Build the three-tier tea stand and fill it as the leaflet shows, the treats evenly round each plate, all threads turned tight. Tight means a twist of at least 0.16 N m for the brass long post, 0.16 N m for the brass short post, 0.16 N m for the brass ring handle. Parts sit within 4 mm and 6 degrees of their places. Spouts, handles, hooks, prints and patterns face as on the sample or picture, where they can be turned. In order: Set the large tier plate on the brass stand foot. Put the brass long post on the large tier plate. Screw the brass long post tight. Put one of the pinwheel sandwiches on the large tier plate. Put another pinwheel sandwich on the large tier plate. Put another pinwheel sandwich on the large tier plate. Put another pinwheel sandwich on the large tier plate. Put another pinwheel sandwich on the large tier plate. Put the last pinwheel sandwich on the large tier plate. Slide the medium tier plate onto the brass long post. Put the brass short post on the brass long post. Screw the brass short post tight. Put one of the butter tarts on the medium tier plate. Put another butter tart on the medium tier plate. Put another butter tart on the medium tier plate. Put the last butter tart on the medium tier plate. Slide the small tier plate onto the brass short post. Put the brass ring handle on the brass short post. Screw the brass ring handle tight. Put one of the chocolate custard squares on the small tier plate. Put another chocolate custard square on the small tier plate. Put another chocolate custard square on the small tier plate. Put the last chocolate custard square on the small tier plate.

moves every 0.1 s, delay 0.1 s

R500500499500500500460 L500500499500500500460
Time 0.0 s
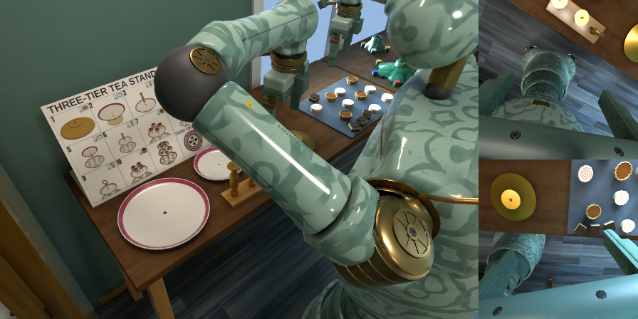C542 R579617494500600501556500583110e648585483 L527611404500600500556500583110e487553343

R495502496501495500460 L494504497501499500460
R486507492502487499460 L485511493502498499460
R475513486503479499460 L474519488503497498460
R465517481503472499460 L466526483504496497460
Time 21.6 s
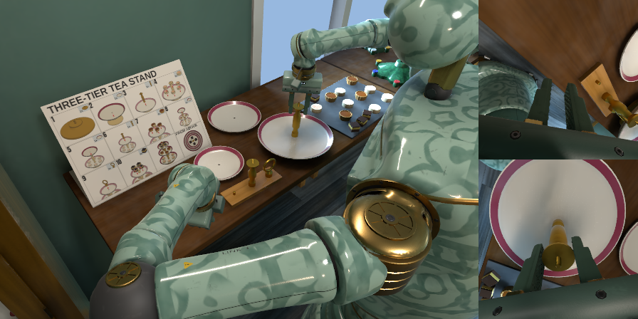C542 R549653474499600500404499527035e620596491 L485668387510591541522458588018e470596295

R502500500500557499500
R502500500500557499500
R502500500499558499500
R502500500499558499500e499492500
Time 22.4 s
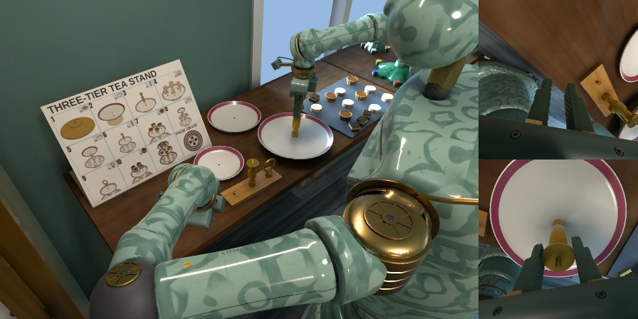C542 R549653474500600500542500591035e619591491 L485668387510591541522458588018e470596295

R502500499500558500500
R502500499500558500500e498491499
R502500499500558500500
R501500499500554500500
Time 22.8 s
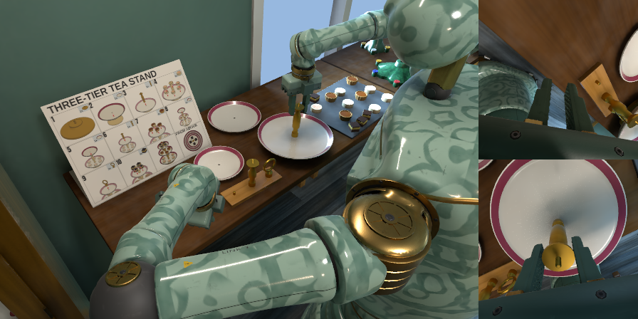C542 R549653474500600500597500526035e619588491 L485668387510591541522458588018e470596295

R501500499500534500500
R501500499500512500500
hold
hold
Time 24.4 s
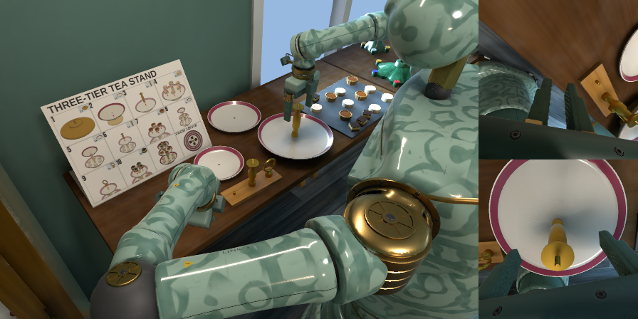C542 R549653474500600500563500578100e620590491 L485668387510591541522458588018e470596295

R500500500500440500500
R501500500500440500500e500503500
R501500499500440500500
R500499499500440500500
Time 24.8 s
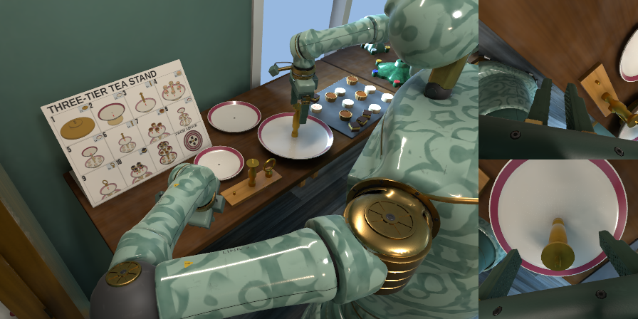C542 R549653474500600500478500597100e620593491 L485668387510591541522458588018e470596295

R500500500500440500500
R500500500499440500500
R501500500499440500500
R501499500500440501500
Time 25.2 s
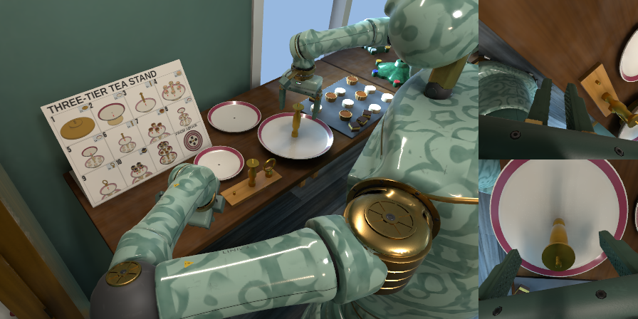C542 R549653474501600500410501543100e620595491 L485668387510591541522458588018e470596295

R501499500500440501500
R500500500500440500500
R500500500500440500500
R500500499500440500500e500503500
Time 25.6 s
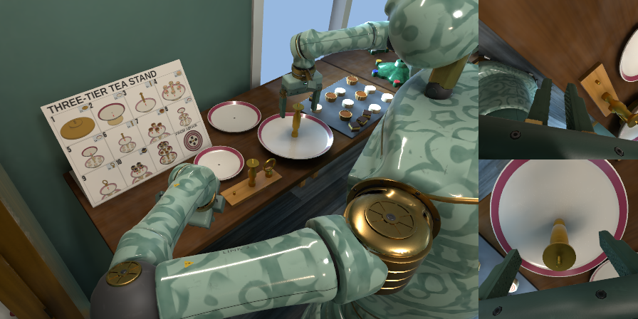C542 R549653474500600500410500456100e620598491 L485668387510591541522458588018e470596295

R501499499500440500500
R500499500499440500500
R500500500499444500460
R501500500500465500460
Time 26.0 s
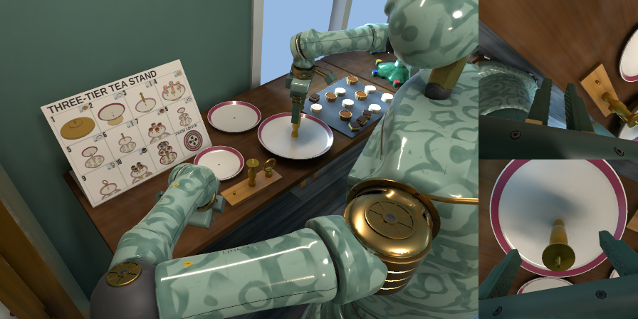C542 R549653474500600500478500402100e620601491 L485668387510591541522458588018e470596295

R501499499500487500460
R500499499500499500460
R500500500500501500460
R500500500500500500490
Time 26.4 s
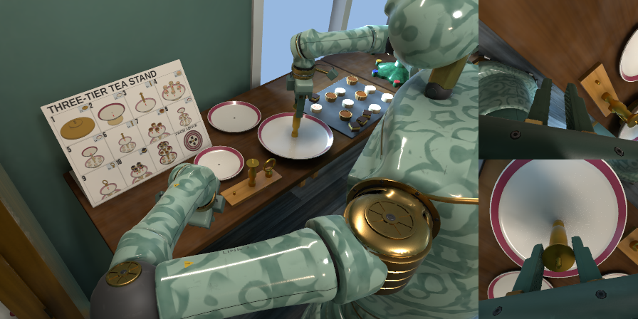C542 R549653474500600500499500400035e620602491 L485668387510591541522458588018e470596295

R500500500500504500490
R500500500500525500490
R500500500501548500500
R500500500501558500500
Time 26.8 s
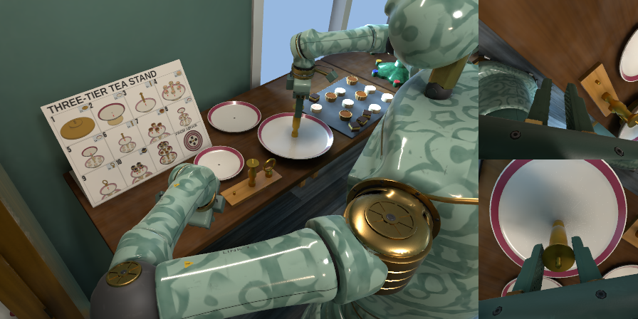C542 R549653474500600500474500404035e620601491 L485668387510591541522458588018e470596295

R500500500501560500500
R500500501501561500500
R500500501501560500500
R500500501501560499500
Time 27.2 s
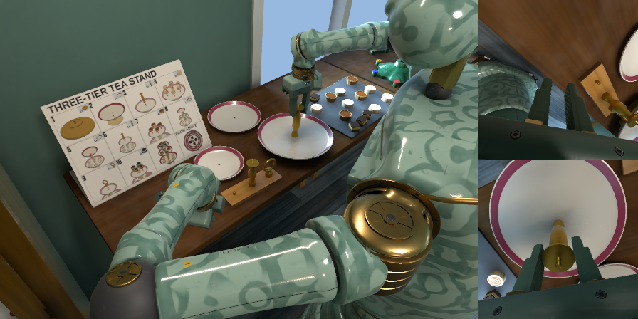C542 R549653474500600499408499460035e620599491 L485668387510591541522458588018e470596295

R501500501501560499500
R501500501501560499500e500490501
R501500501500560499500
R501500501500560499500
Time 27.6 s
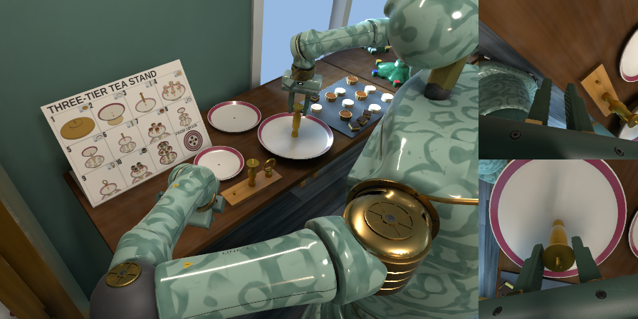C542 R549653474499600500412499547035e620596491 L485668387510591541522458588018e470596295

R501500501500560499500
R502500501500561499500
R502500500500560499500
R502500500500560499500
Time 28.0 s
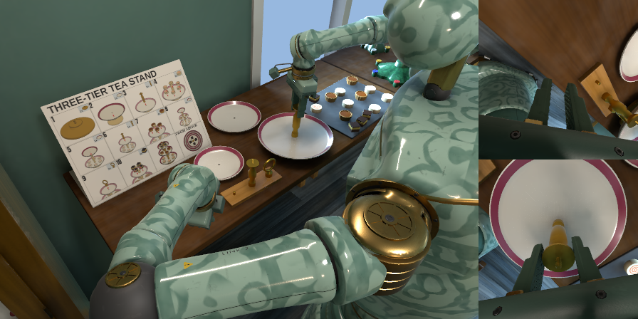C542 R549653474500600500482500598035e620593491 L484668387510591541522458588018e470596295

R502500500500560500500
R502500500500560500500
R502500500500560500500e498492499
R502500499500560500500
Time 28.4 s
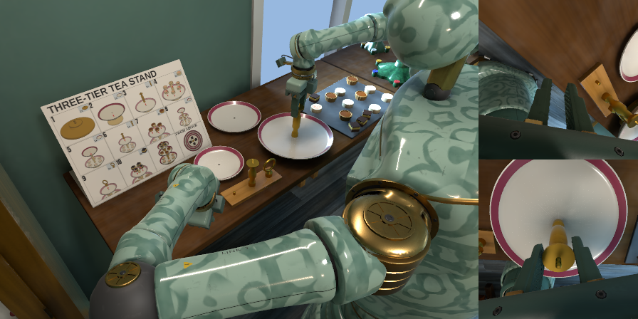C542 R549653474500600500566500575035e619591491 L485668387510591541522458588018e470596295

R502500499500560500500
R501500499500560499500
R501500499500556499500
R501500499500536500500
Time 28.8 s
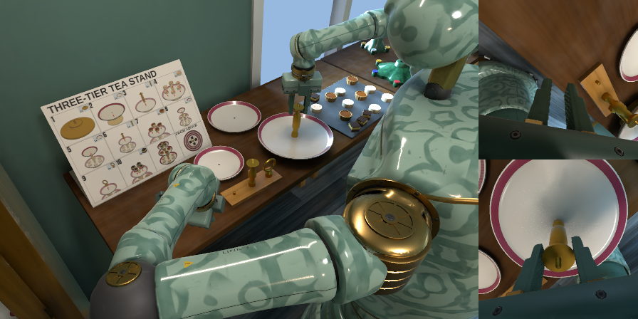C542 R549653475500600500600500496035e619588491 L485668387510591541522458588018e470596295

hold
hold
hold
R501500499500500499510
R501500499500500500509
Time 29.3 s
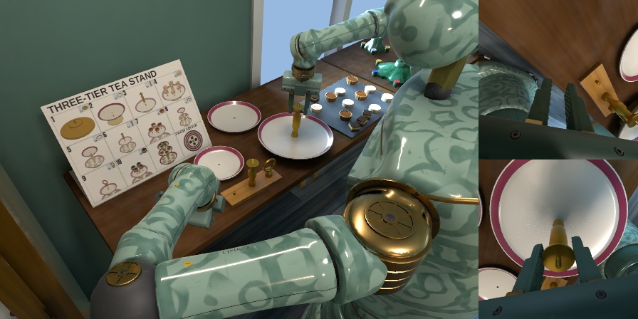C542 R549653475499600500597501475035e619587491 L485668387510591541522458588018e470596295

hold
hold
R500500500500486499540
R500500500500463499540
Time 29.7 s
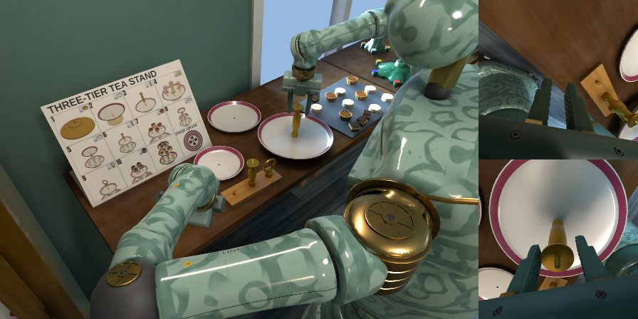C542 R549654474499600500597501475044e619587491 L485668387510591541522458588018e470596295

R500499500500446500540
R500499500499441501516e501503500
R501500500499440500500
R501500499500440500500
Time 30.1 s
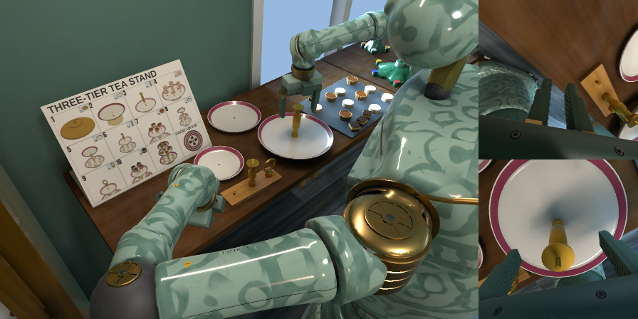C542 R549654474500600500590500543100e619589491 L485668387510591541522458588018e470596295

R500500499500439500500
R500499500500440500500
R500499500500440500500
R500500500500440500500
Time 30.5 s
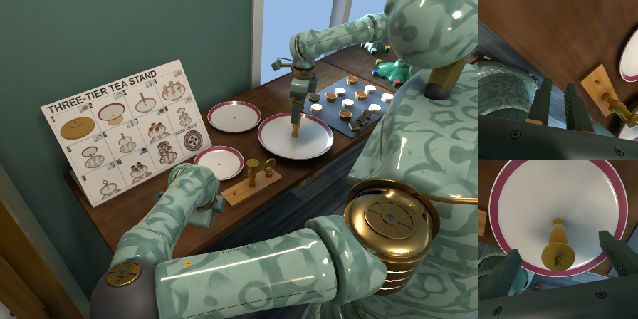C542 R549654474500600500522500598100e619592491 L485668387510591541522458588018e470596295

R501500500499440500500
R501500500499440500500
R500500500500440501500
R500499500500440501500
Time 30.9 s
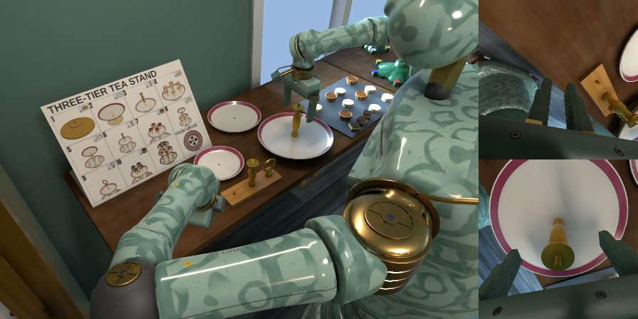C542 R549654474500600500437501578100e620595491 L485668387510591541522458588018e470596295

R501499500500440500500e500503500
R501500500500440500500
R500500499500440500500
R500499499500440500500
